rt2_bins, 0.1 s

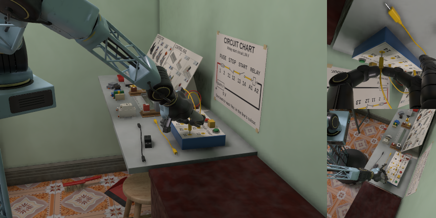R 565 -373 96, 69 21 -70, -32 95 -3, 3, tips 0 -15 159, 30 100 175, 0 11 161, -30 99 175. Camera -226 -1225 565, 58 74 -34, 79 -62 0

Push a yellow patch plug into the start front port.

0 128 128 127 128 128 128 255 128 128 128 128 128 128 128 128 128 128 128 128
